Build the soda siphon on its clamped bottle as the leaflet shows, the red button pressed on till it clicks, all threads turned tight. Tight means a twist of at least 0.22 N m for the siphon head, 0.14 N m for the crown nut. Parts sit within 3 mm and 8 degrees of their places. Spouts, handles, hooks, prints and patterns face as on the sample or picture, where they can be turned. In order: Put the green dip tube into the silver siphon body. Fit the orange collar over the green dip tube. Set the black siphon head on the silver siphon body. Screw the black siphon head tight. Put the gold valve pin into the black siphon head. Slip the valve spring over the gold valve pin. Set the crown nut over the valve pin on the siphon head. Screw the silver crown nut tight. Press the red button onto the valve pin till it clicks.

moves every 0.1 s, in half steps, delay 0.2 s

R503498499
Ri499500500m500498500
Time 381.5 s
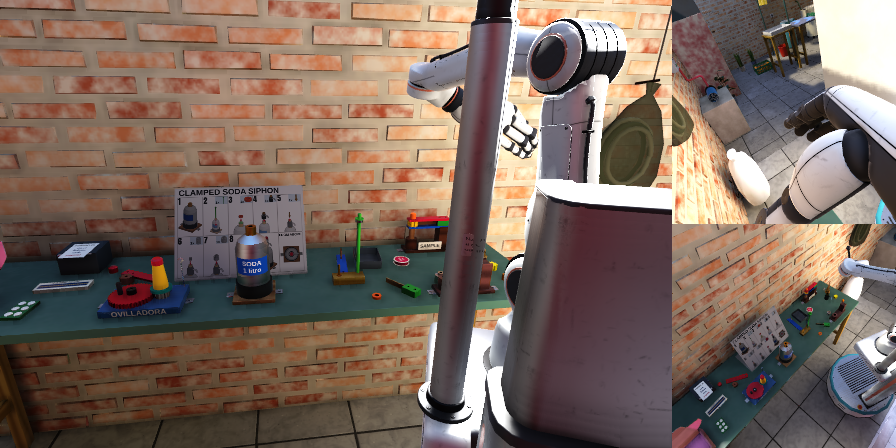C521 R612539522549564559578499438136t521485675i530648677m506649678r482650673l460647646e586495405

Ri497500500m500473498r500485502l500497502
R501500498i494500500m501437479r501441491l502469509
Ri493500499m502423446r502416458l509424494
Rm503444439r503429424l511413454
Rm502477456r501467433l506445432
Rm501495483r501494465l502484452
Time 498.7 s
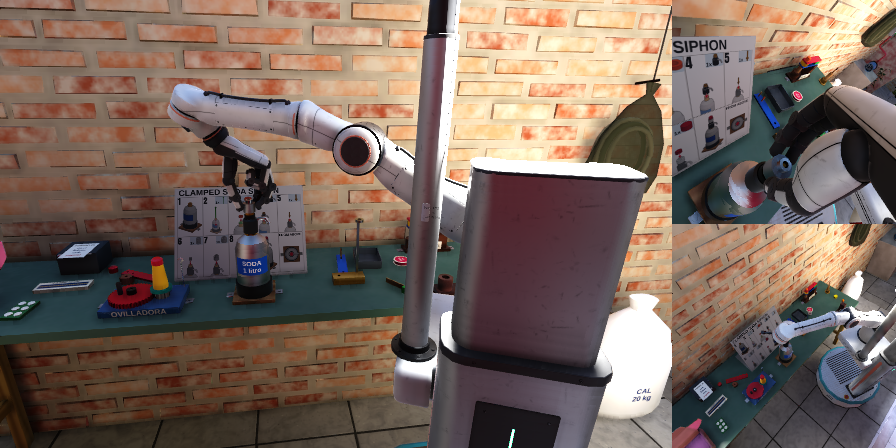C521 R439582504502600499579499562028t522540677i534589678m508589677r485561579l469559572e514533451

R501496498501448503500t499494500i500509500m500508501r500498505l501498503
R501496498501444503500t499494500l501497505
R501498498501440503500m501505500r500497510l501497508
R503496497499430502500t500499500m501502500l500499505
R503496497499422502500t500501500r500500505l500500504
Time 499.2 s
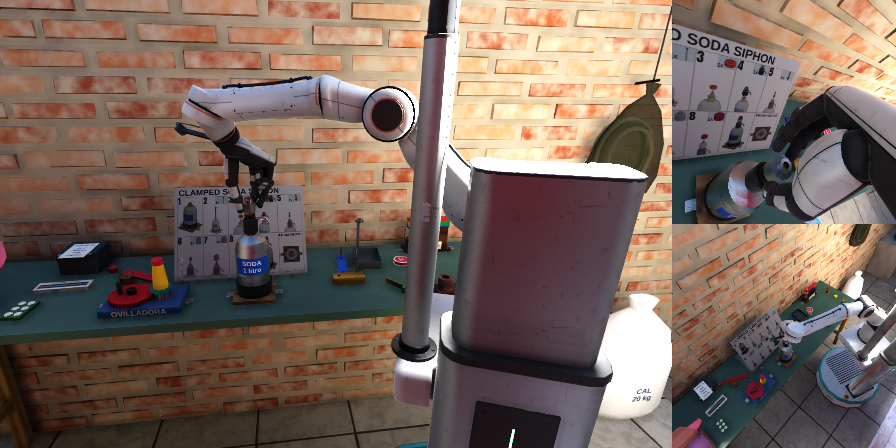C521 R439582504502600500546500589042t521534677i534598678m508597678r486559584l469557576e526517446

R503496499501418504500r500500503l501500502
R503496499501414504500r500500503l501500502
R503496499501418504500l501500502
R504496501501424504500r500499502l501500502
R504496499499428502500
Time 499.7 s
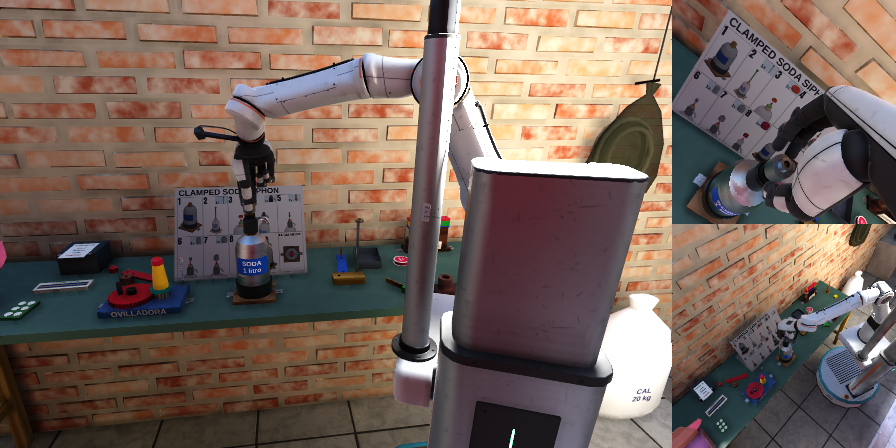C521 R439583504502600499472502596043t521534676i534599678m509598678r486558592l469556582e547503441

R504496499499436502500l501499501
R502496501501444504500
R502496501501450504500l500500501
R503496503499450502500
R503498503499450502500
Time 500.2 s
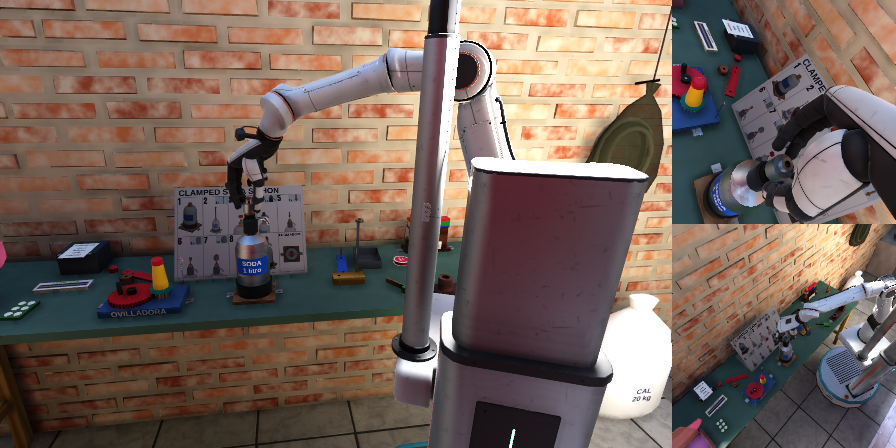C521 R439583503502600500419502559043t521534676i534599678m509598678r486557594l470555584e559498442

R501498503499450502500
R502496501499448502500
R502498501497450501500
R502500501497448501500
R502498501497440501500
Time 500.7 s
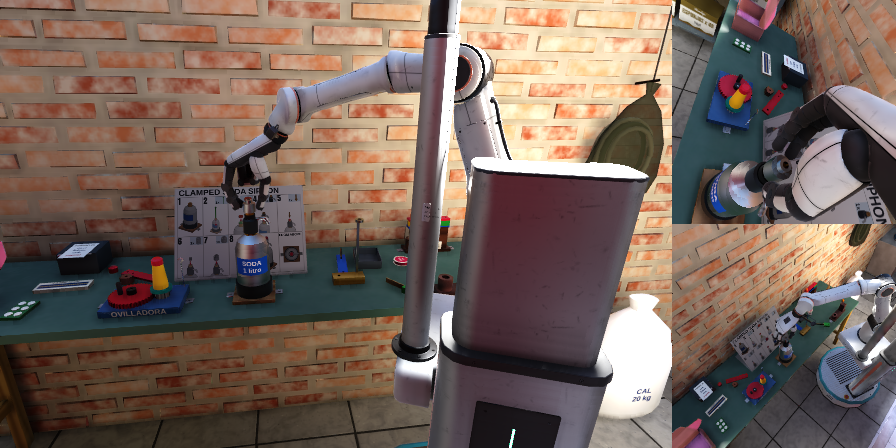C521 R439582503502600500402502520043t521534676i534599678m509598678r486557594l470556585e558499446

R502498501497436501500
R504498501498434499500
R503500499498424499500
R502500501498418499500
R502500501498422499500
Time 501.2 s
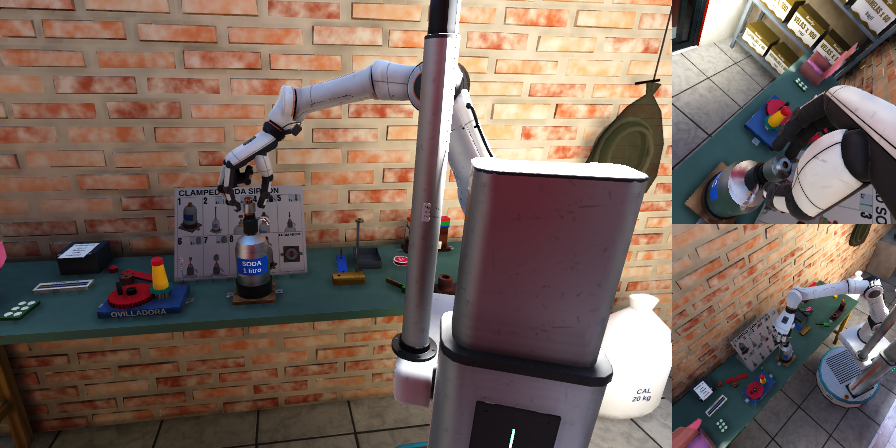C521 R439582503501600500407501462043t521534676i534599678m509598678r486557594l470556585e550505456

R502500501498426499500
R503500499497432497500
R503500499497442497500
R503500499499448497500
R503500497499462497500
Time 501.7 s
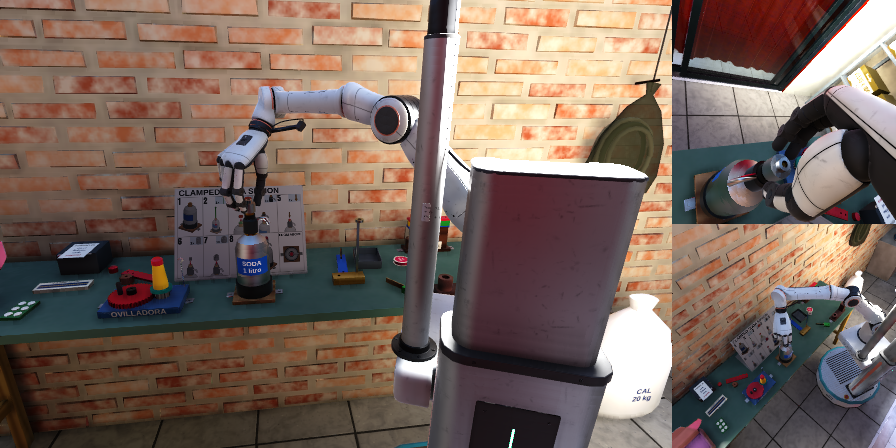C521 R439582504500600500453500412043t521534676i534599678m509598678r486557594l470556585e533522470

hold
hold
hold
hold
hold
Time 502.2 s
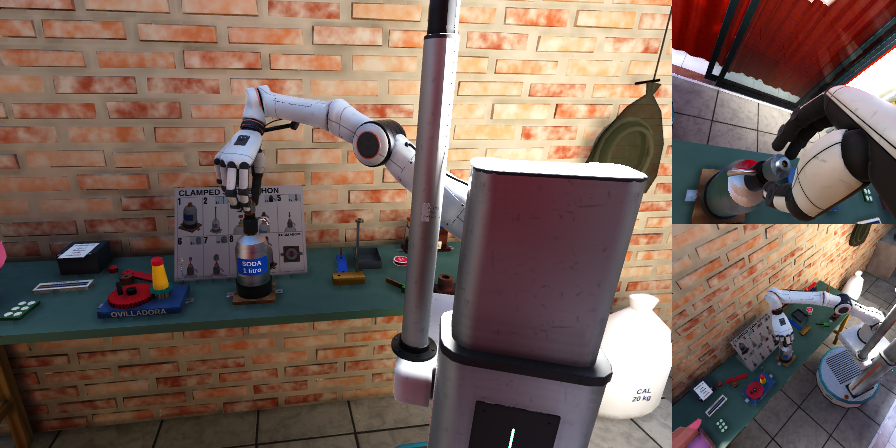C521 R439582504500600499472499404043t521534676i534599678m509598678r486557594l470556585e524536476

hold
R505498498
hold
hold
hold
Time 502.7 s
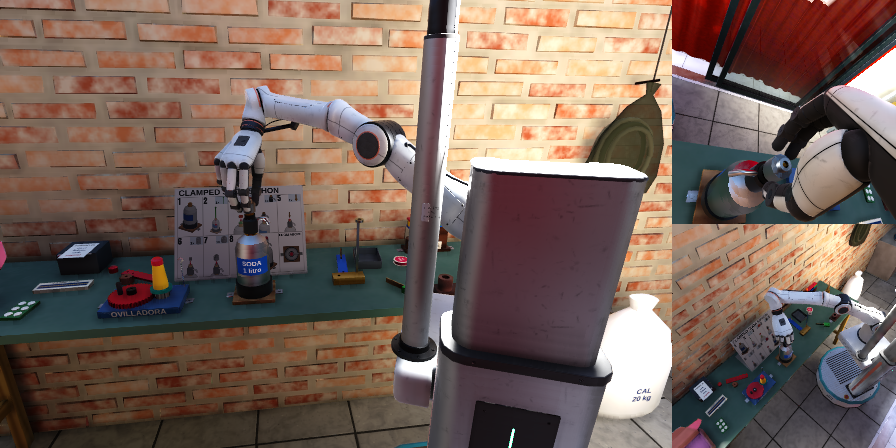C521 R439582503501600499472499404043t521534676i534599678m509598678r486557594l470556585e524536476

R503500499500504500500t500503500i499496500m500497500
R503500499500508500500t500508500i499491500m500492500
R503498499500506500500t500512500i500487500m500488500
R503498499500504500500t500511500i500488500m500488500
R503498499500508500500t500499500i500494500m500499500
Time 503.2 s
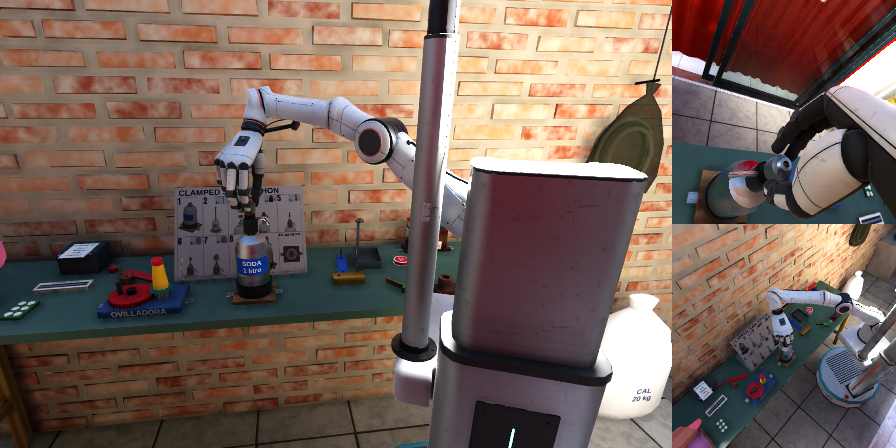C521 R439582504501600499469499405033t521539677i533593678m509593678r486557594l470556585e525534475

R503500499500514500500t501509497i499496498m499496497r500501499l501500498
R503500499502530501500t502520493i498492496m499491495r500500496l501500496
R502498501501548503500t503529490i498488495m499487494r500500496
R503496499501562503500t503527491r500500496l501501496
R503496499501570503500t503526492i498487496m500487495r500500496l501501496
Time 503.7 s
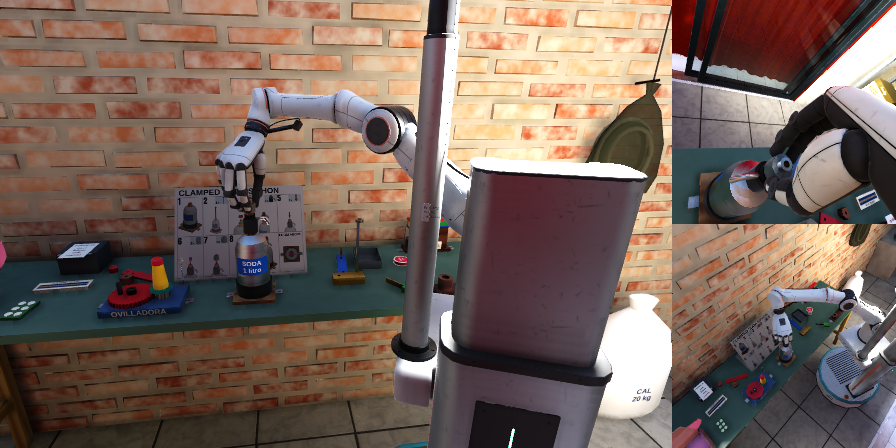C521 R439583503502600499453500412025t521542676i534588678m509589678r486557591l470556582e529528473

R503496499501576503500r500501496
R503496499501578503500i497487496r500501496l500501497
R503496499503578503500r500501496l500501497
R503496499503572503500
R503496499503566503500r500501496l500501497
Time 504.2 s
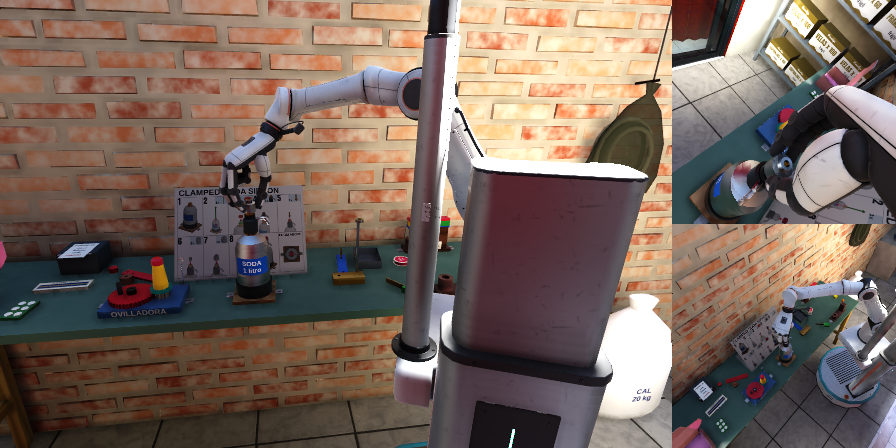C521 R439583503502600498408501461024t521543676i534587678m509589677r486557585l470557577e546509460

R503496499504560501500
R503496499504556501500
R503496499502554501500r499502498l500501498
R503496499502550501500
R503496499503548499500
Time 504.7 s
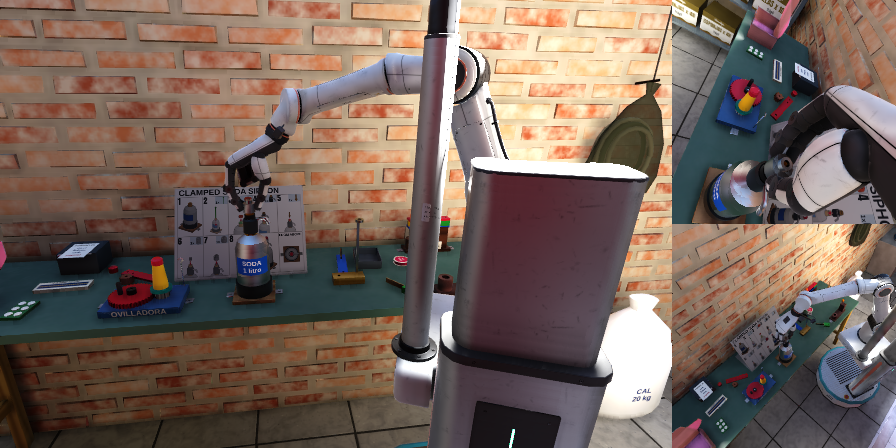C521 R439583503501600498403501524024t521543676i534587678m509589678r486559580l469559573e558499446

R503496499503548499500
R503496499503550499500
R503496499503550499500
R503496499503550499500
R502496501501558498500
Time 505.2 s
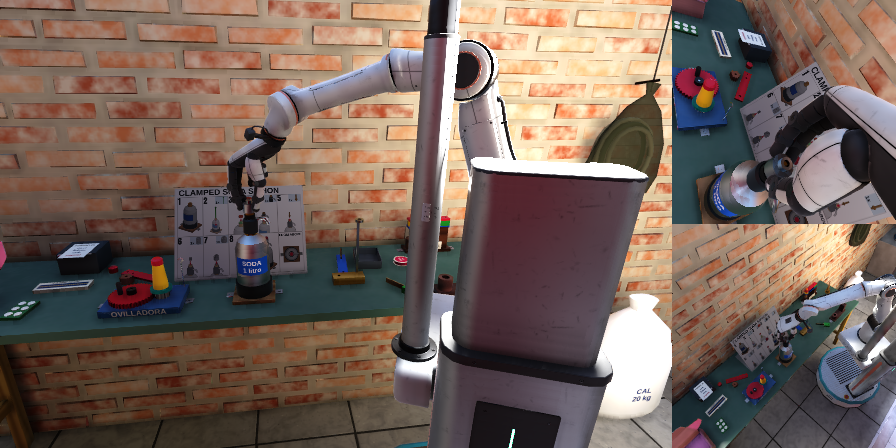C521 R439583503500600498421501562024t521543676i534588678m509589678r486560579l469559572e560498442

R502496501501566498500
R502496501501572496500
R502496501501580496500
R502496501501588498500
R504496501501586498500
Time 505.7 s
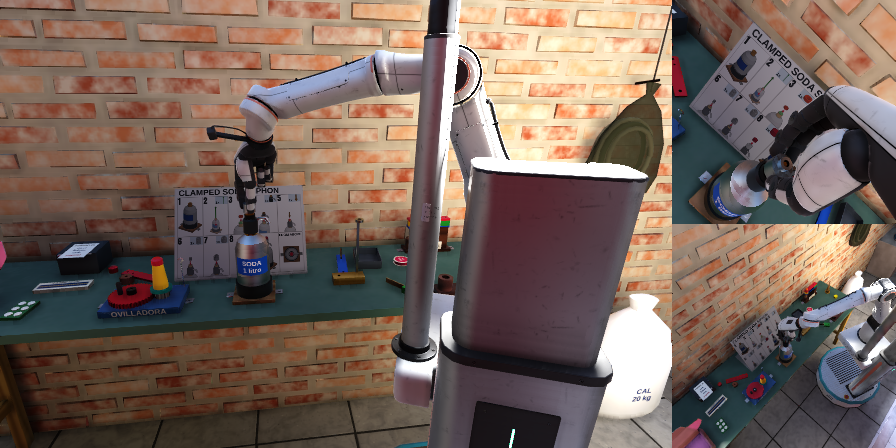C521 R439583504500600499471501596024t521543676i534588678m509589678r486560579l469559572e553500441

R504496501499582496500
R504498501499578496500
R504498501499568497500
R504496501499560497500
R506496502499556497500
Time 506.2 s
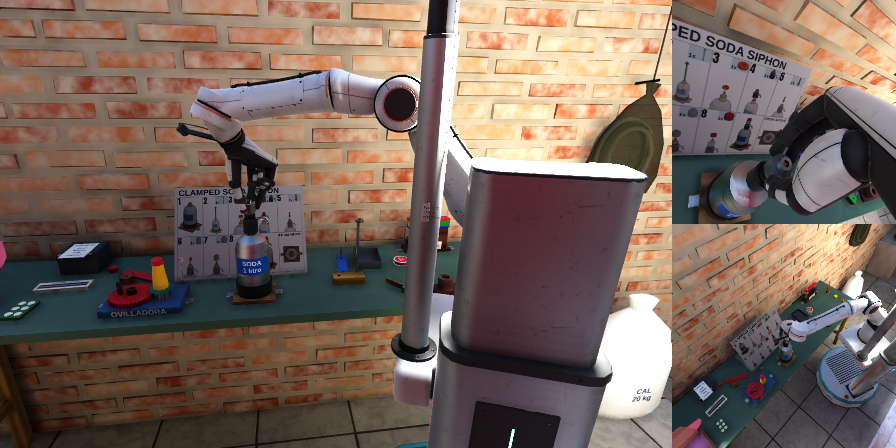C521 R439583504500600500546500589024t522543676i534588678m509589678r486560579l469559572e531513444

R506496502499552497500
R506496502498544499500t504527491i497486495m499488495r500502500
R508498501498538499500
R508500501497524501500
R506500500
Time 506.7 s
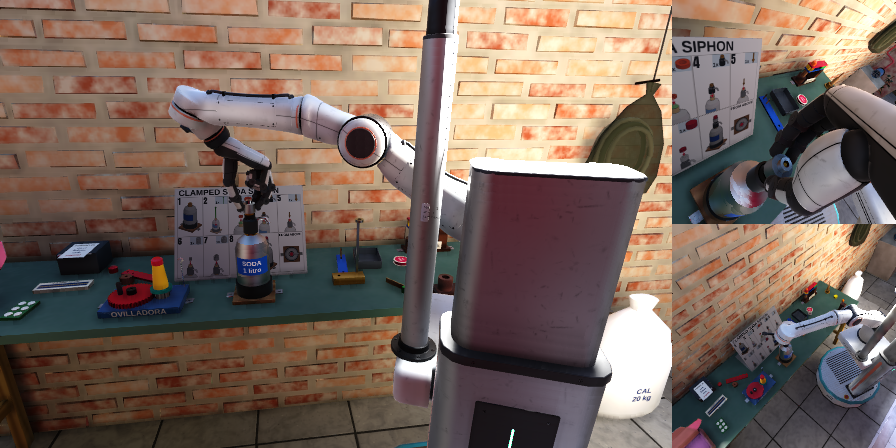C521 R439583504500600500581500558024t522542676i534587678m509588677r486561579l469559572e515531450

hold
R506498500500500500500
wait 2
Rt502523493i498488496m500491496
R506496500500496500500t501510498i499495499m500496499
R504496499499484497500t500499500i500501500m500501500
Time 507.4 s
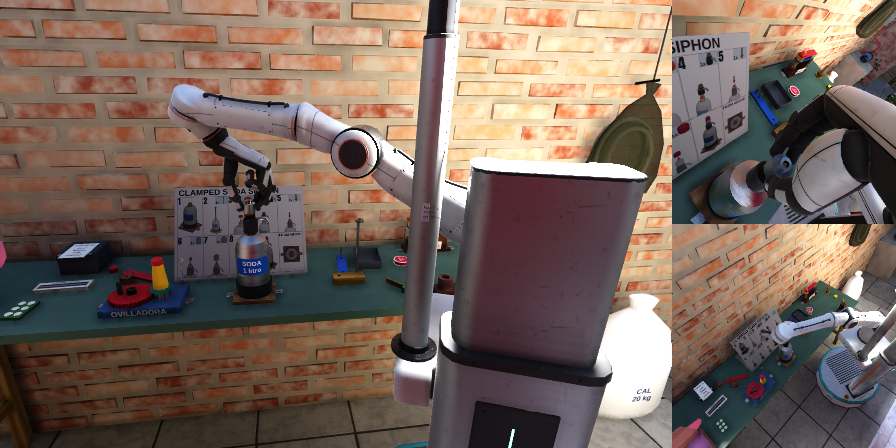C521 R439583504500600500585500552024t522542676i534587678m508588677r486561580l469559572e511537452

R504496499499472497500t500499500
R504496499500464500500t499499500i500502500m500502500
R503496499501456503500t499499500i500502500m500503500
R501498498501448503500t499498499i500505500m500505500r500500501l500500501
R501498498499444502500t498494499i500509500m500508500r500500504l500499502
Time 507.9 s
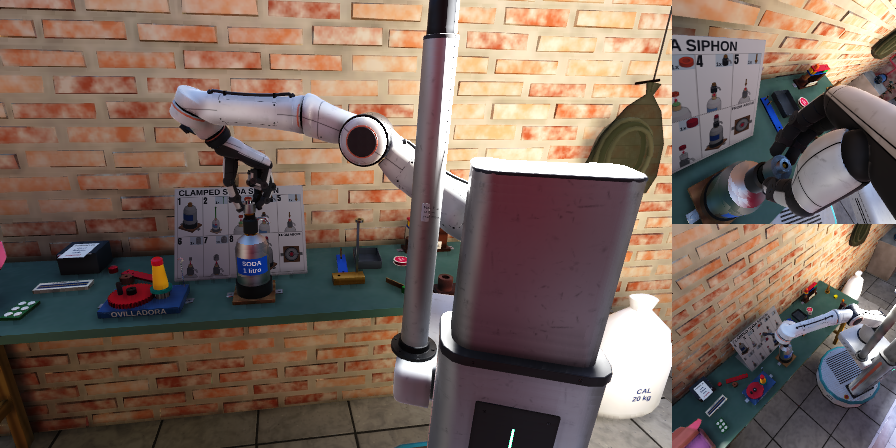C521 R439583504502600499575499567029t523539677i534589678m509589677r486561580l469559572e516528450

R503498499499440502500r500497508l501497508
R503498499501430503500t499497500r500495507l501498505
R503496497501424503500r500497508l501498507
R503496497501418503500t500501501r500499506l501499506
R503496499499414502500t500501500m500501500
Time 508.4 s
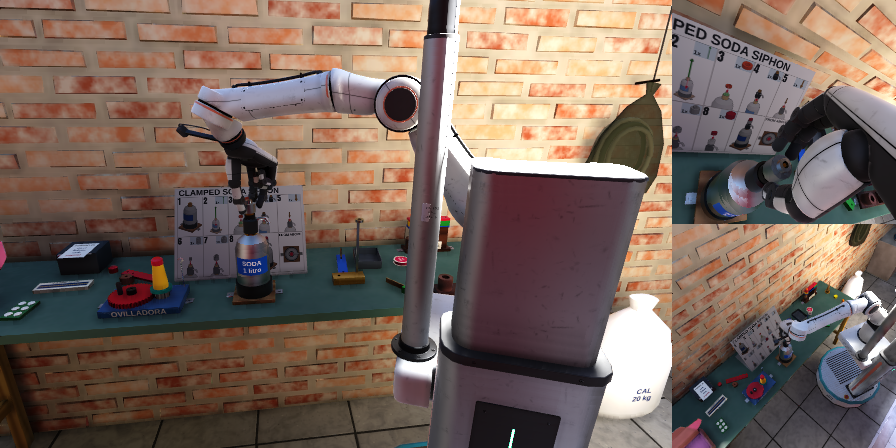C521 R439583504502600499529500596044t522533676i534598678m509598677r486558587l469557578e534511444

R503496499499414504500r500500503
R503496499501422504500
R503498497501426504500
R503498499499434504500
R504496501499444504500
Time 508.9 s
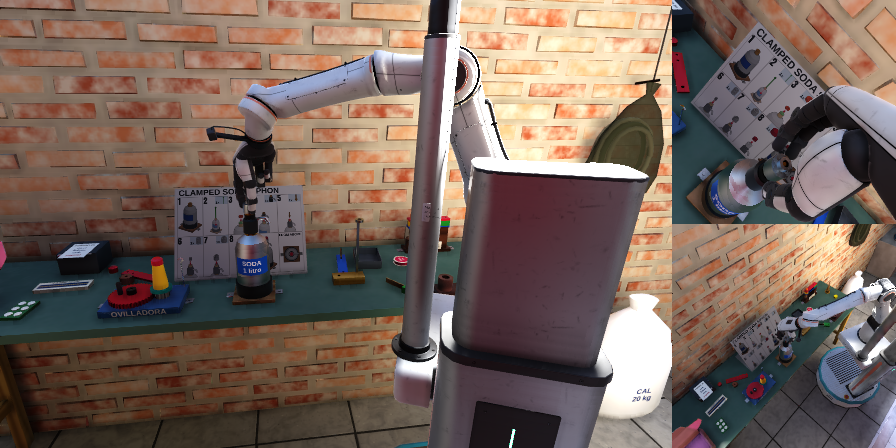C521 R439583504503600499454502589043t522534676i534599678m509599678r486557594l470556584e553500441

R504496501501450504500
R502496501501450504500
R504498501499450502500
R504498501499452502500
R502498501497452501500
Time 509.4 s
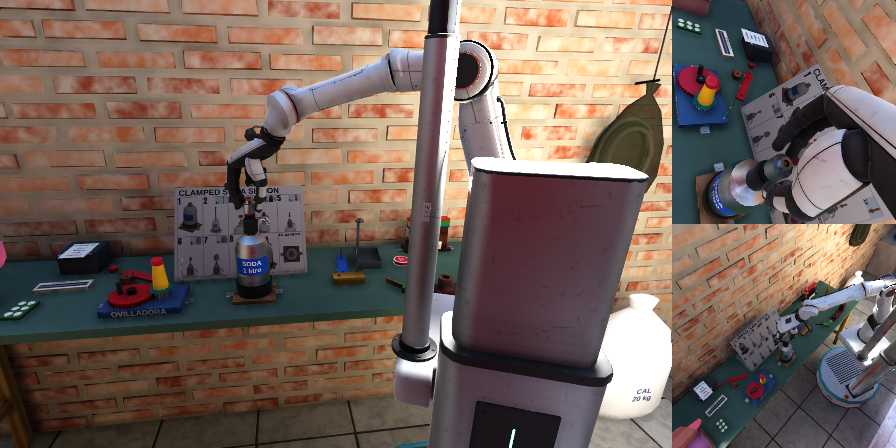C521 R439583503502600500415502552043t522534676i534599678m509599678r486557594l470556584e559498443

R502496501497450501500
R502498501499448502500
R502498501499442502500
R502498501497438501500
R502500501497434501500
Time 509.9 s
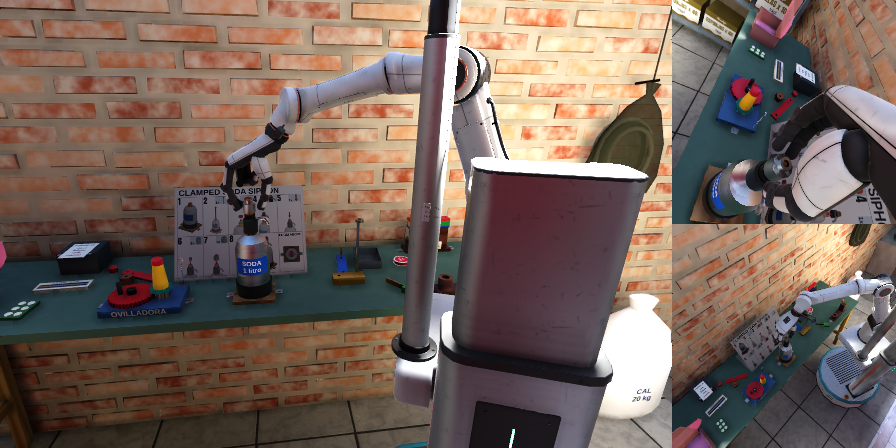C521 R439583503501600500400501502043t522534676i534599678m509599678r486557594l470556584e555501450

R502500501498426499500
R502500501498418499500
R500500500498420499500
R502500501496426499500
R503500499496430499500
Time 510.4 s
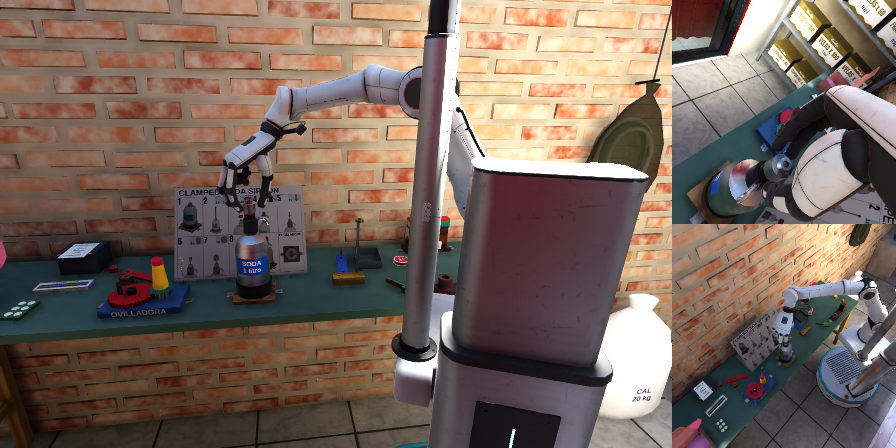C521 R439582503501600501417501444043t522534676i534599678m509599678r486557594l470556584e545510461

R503500499499436497500
R503500499499444497500
R501500498499462497500
R501502496499484497500
hold
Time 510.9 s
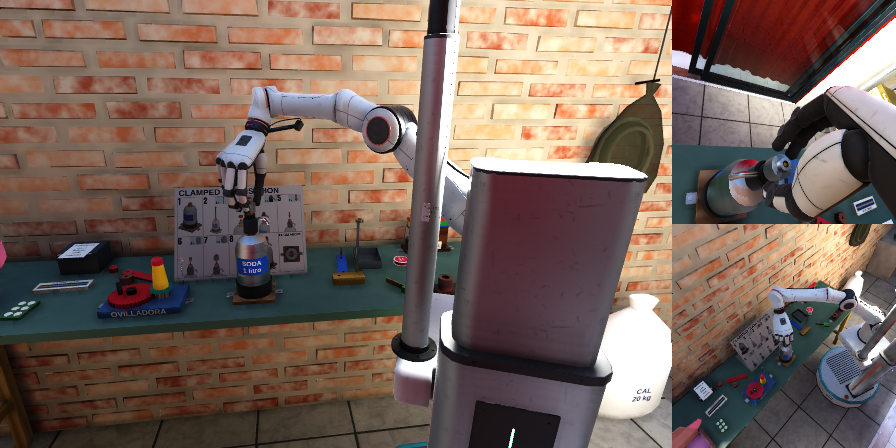C521 R439582504500600500466500406043t522534676i534599678m509599678r486557594l470556584e528530474

R503500497499500497500
hold
hold
hold
R504498499500504500500t500505500i500494500m500495500
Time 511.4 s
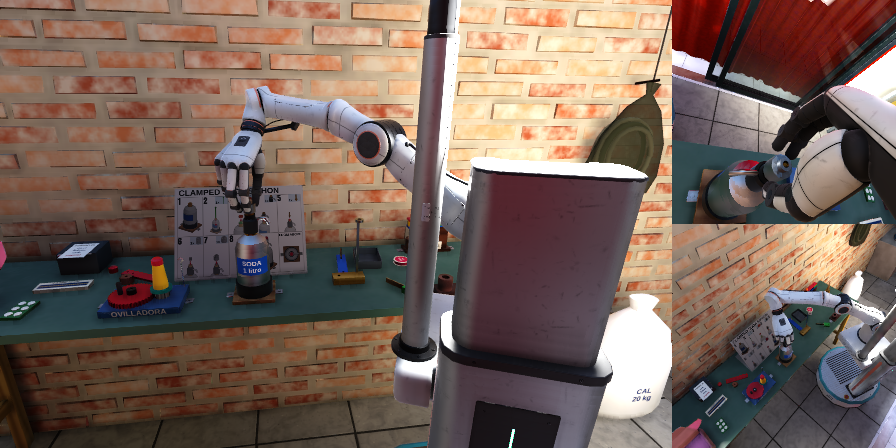C521 R439582504501600499472499404043t522534676i534599678m509599678r486557594l470556584e524536476

R503498499500508500500t500510500i500488500m500490500
Rt500511500i500487500m500489500
R503498499500504500500t500510500i499494499m500489500
R503498499499508502500t500499500i499498499m501500500
R503500499499514502500t501509497i498494498m500497498r500500498l500500499
